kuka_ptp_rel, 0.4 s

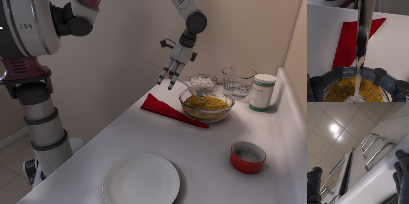R joints 114 10 34 88 -54 -45 -40, 544 -121 53, 0 0 -100, 0 100 0, 126, tips 0 -75 145, 23 74 147, 0 74 147, -23 74 147. L joints 143 28 -54 104 11 -55 -112, 228 570 152, -27 -24 -93, -72 70 3, 4, tips 0 13 129, 23 -94 136, 0 -9 130, -23 -94 136. Torso joints 311. Camera 918 251 426, -84 28 -46, 33 94 -4

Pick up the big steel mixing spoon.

R: PTP_REL {A1 0.06, A2 0.07, A3 -0.04, A4 0.13, A5 -0.04, A6 0.08, A7 0.02}
L: PTP_REL {A1 -3.81, A2 3.16, A3 2.67, A4 -3.46, A5 -0.33, A6 -0.85, A7 0.92}
L: GRIP(0.0)
